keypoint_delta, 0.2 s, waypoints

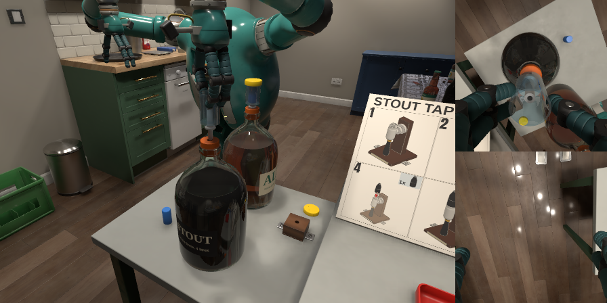R -394 148 1003, 0 100 0, 80 0 -60, 126, tips 0 -75 146, 12 74 147, -12 74 147. L -34 138 500, -2 100 0, -47 -1 88, 31, tips 0 25 145, 12 -24 146, -12 -24 146. Base. Camera 527, 0 45 89, 100 0 0

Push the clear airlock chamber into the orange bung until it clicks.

R500500500 L500505500507500487493500513t500488496i500509497m500511497 B500500500
